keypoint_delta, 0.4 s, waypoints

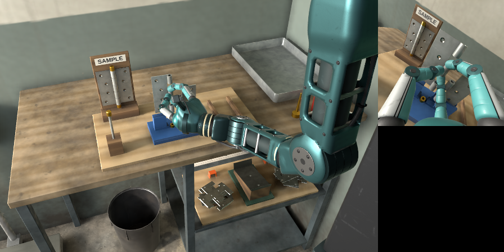R -66 546 782, -54 1 84, 84 0 54, 10, tips 0 -2 145, 16 9 152, -17 10 152. Base. Camera 698, -1 64 77, 100 2 0

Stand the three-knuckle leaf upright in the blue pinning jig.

R509506504493499492475500485t500499501i473490484m527489483 B500500500
